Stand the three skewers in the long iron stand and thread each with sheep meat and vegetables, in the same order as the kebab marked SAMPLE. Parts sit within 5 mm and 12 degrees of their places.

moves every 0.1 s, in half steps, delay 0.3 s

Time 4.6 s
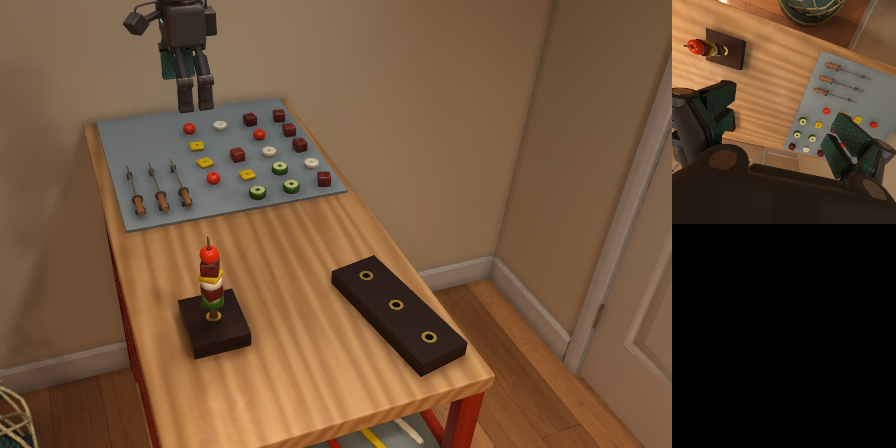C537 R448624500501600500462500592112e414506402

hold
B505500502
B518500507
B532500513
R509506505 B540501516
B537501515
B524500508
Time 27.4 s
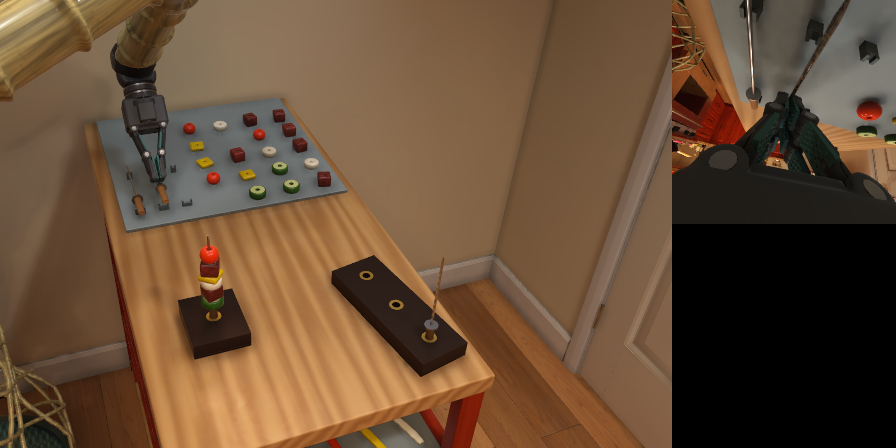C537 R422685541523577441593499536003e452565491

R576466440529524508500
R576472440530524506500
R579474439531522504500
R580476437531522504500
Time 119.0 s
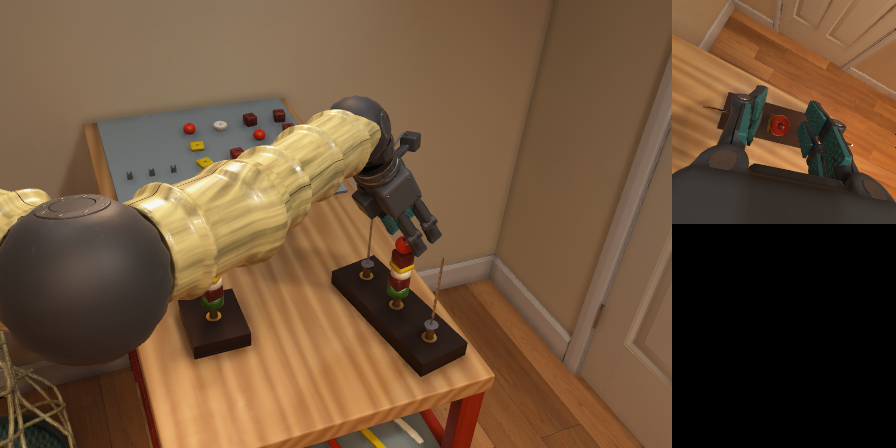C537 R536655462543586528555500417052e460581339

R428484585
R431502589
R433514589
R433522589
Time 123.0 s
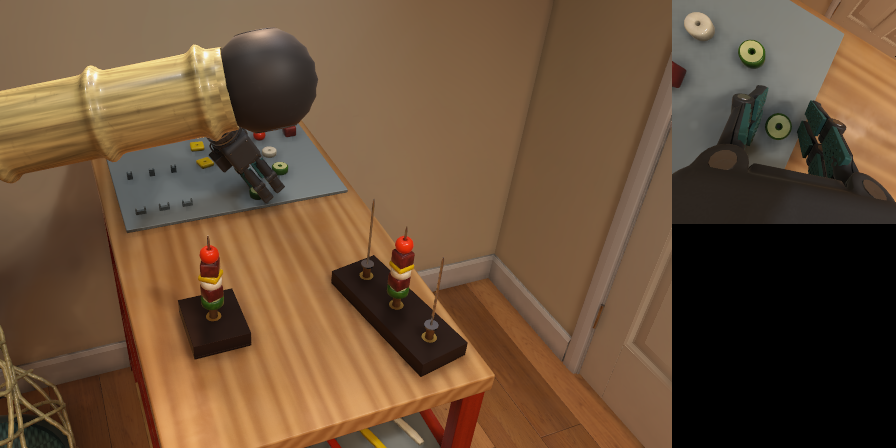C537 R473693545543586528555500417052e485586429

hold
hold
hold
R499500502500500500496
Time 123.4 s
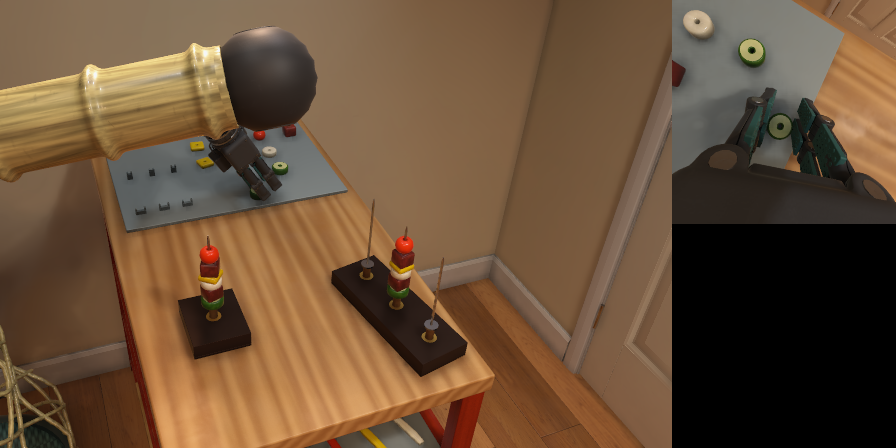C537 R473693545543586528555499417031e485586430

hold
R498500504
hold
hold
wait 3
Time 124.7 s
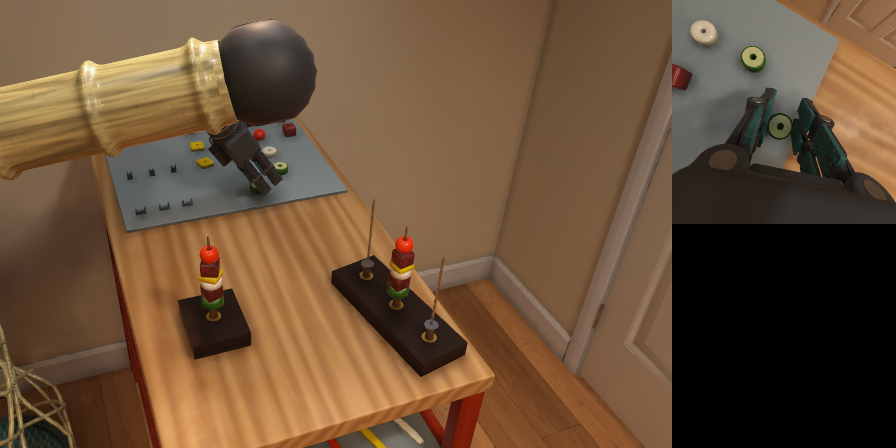C537 R474687545543586528555499417031e484580426

R551434432
R553440429e484476396
R557444424500502500500e482486396
R560446423
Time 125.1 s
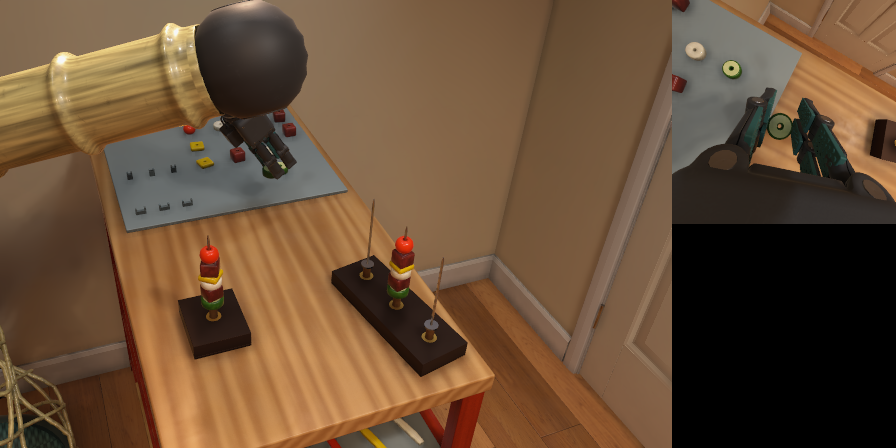C537 R485668530543586528555500417031e481570406

R560448423
R557452424
R560454423
R560456421
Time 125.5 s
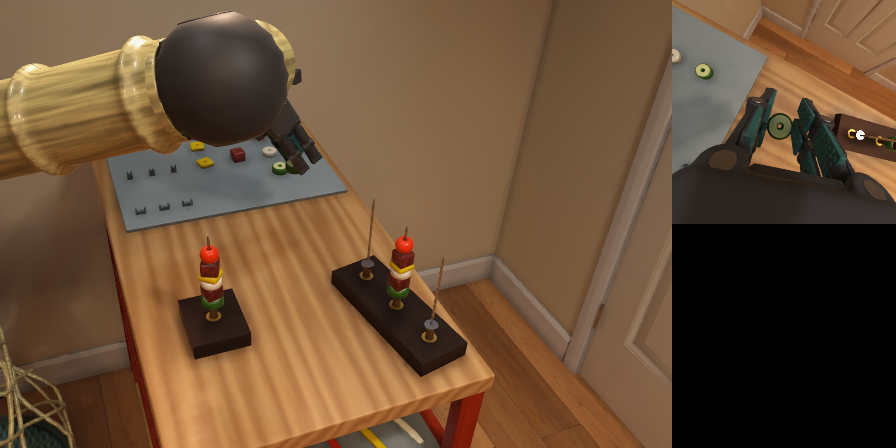C537 R497657513543586528555500416031e477567384

R561460419e470512414
R561462419e470516421
R561466419e470518425
R561466419
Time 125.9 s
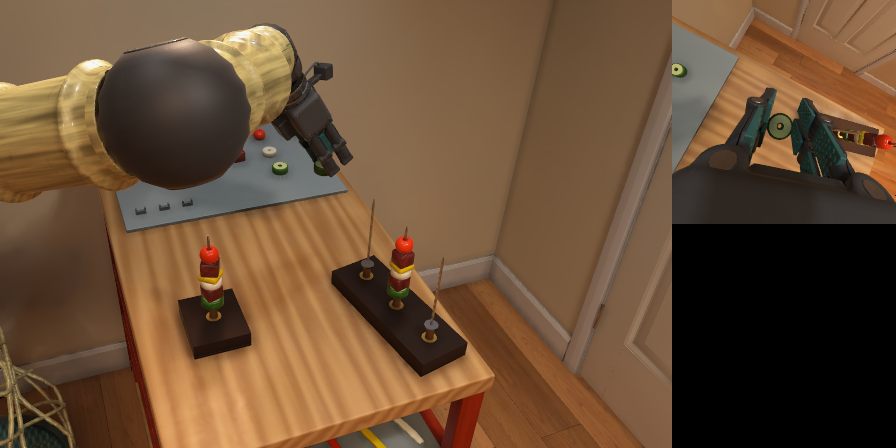C537 R509648498543586528555500416031e470568364

R562470417
R564474416
R564480416
R564486416
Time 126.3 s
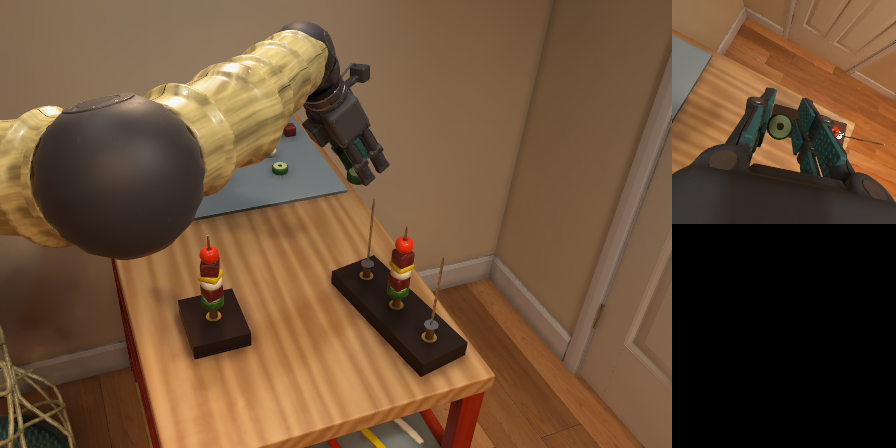C537 R524640478543586528555500416031e463572348

R565496414
R563506415
R557524424e484536465
R547536437e491536475
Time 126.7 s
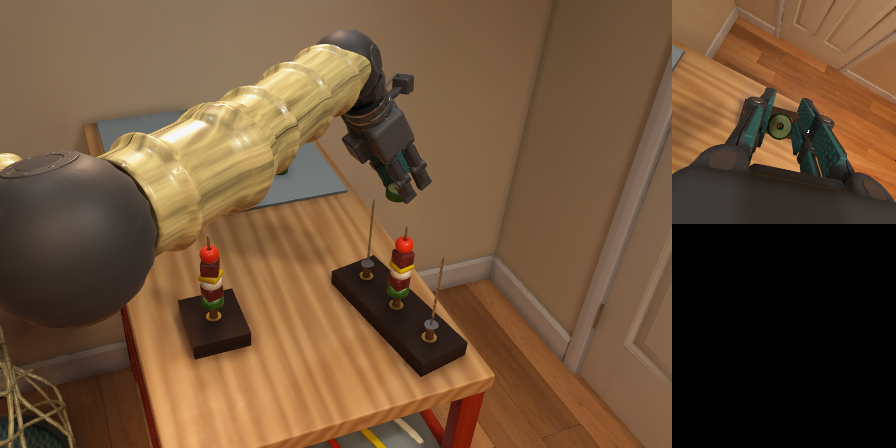C537 R536637462543586528555500416031e457577337

R532536459498500499500
R515528480
R504514495
hold
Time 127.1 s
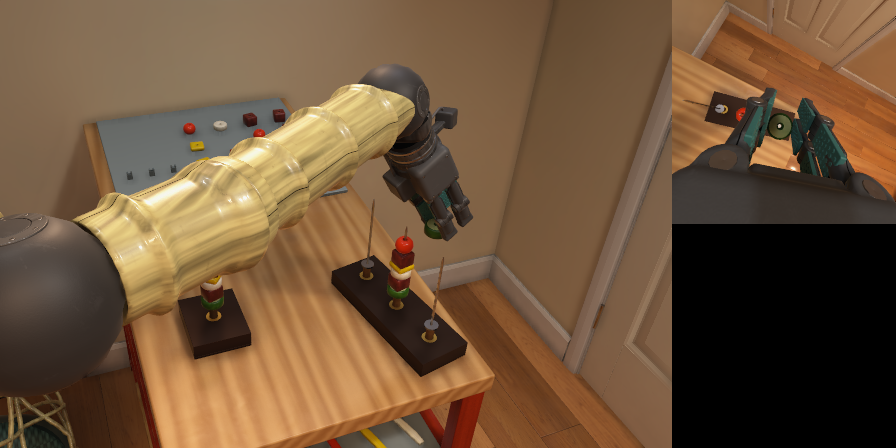C537 R548643447543586528555500416031e455583331

hold
hold
R498508499
R497518501
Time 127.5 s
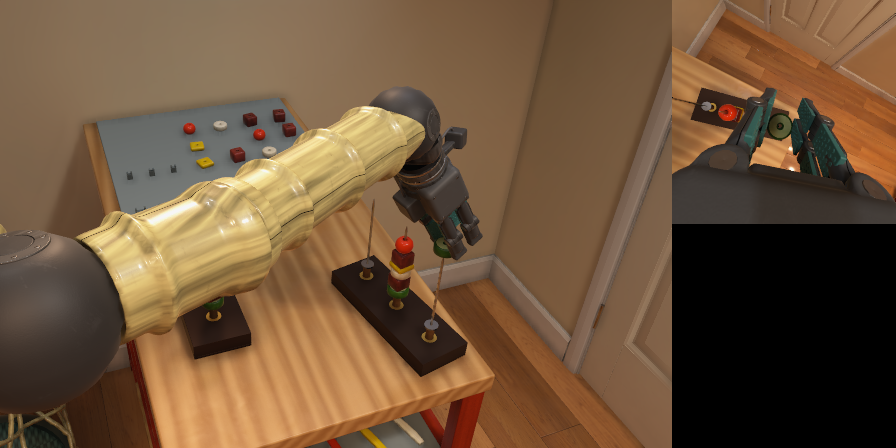C537 R549646445543586528555499416031e455584331

R497528501
R500536500
R500562500
R499586502
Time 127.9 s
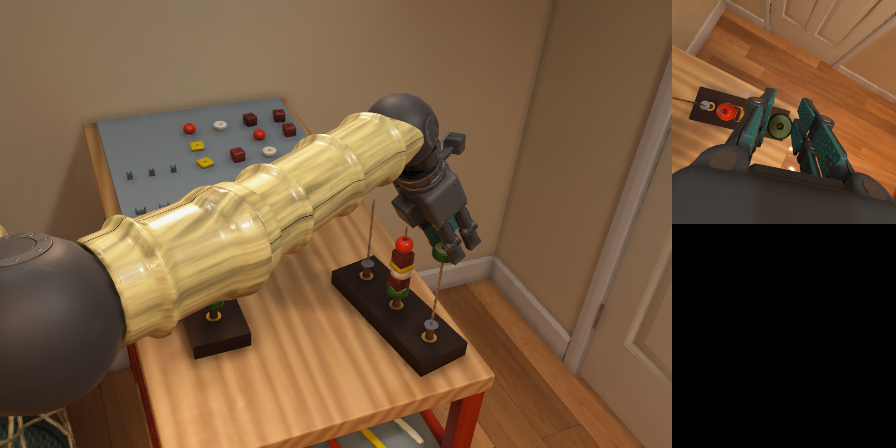C537 R549651445543586527555499416031e455585331

R499598502
R498592499
R497576501
R497558501
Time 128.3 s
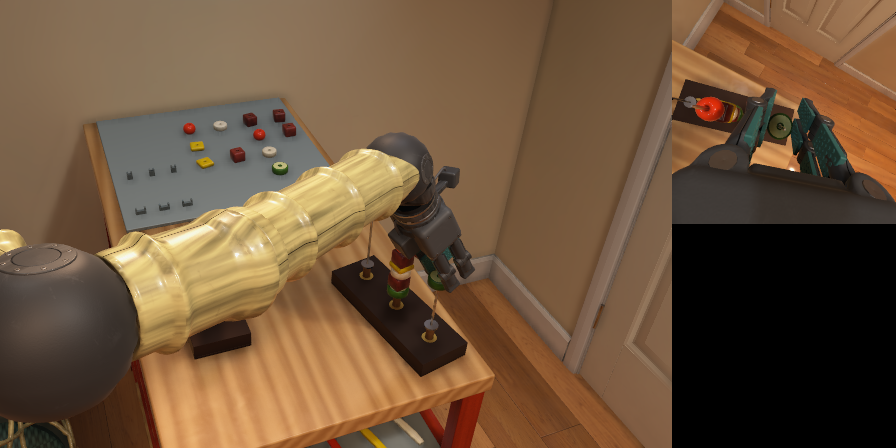C537 R549669445543586527555499416031e458589333

R497540501
R497522501
R497508501
R499502502
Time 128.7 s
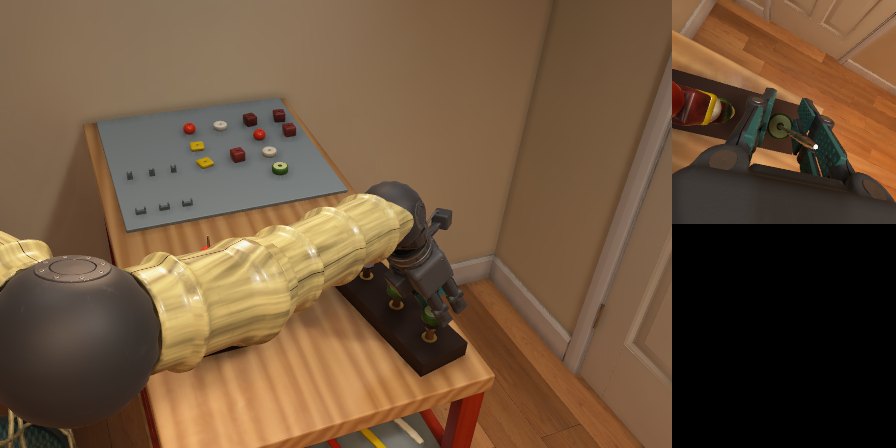C537 R549680445543586528555499416031e460592335

hold
hold
R498500499500500500521
hold
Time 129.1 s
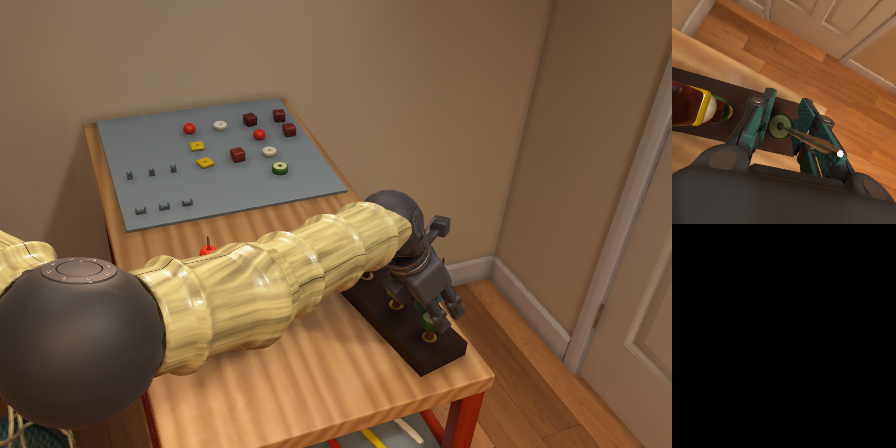C537 R549681445543586527555499416031e460592335

hold
R499498502
R499494502
R494476498e490500487
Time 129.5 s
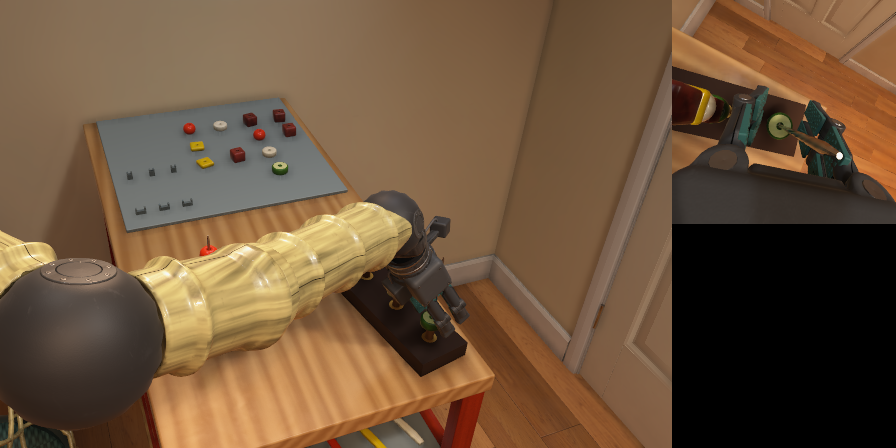C537 R549681445543586528555499416052e460592335

R488452493e481498477
R479422487
R475400488
R471396492
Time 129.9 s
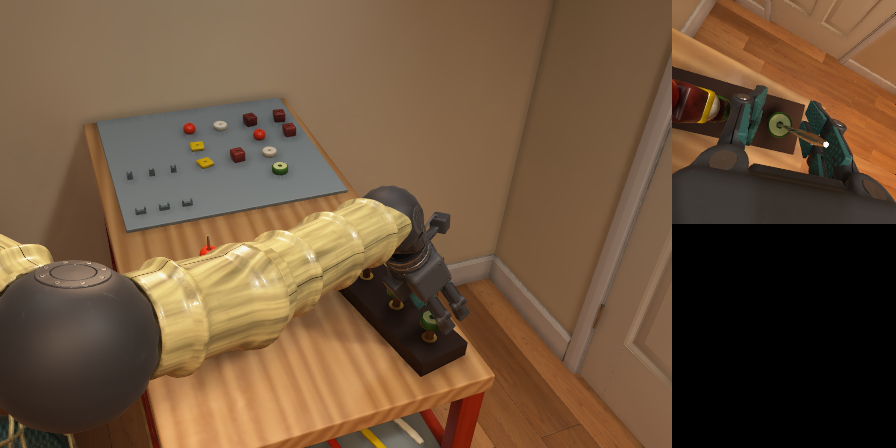C537 R548677444543586528555499416052e458592332

R469402502500500500500
R457420532
R444440563
R439462585
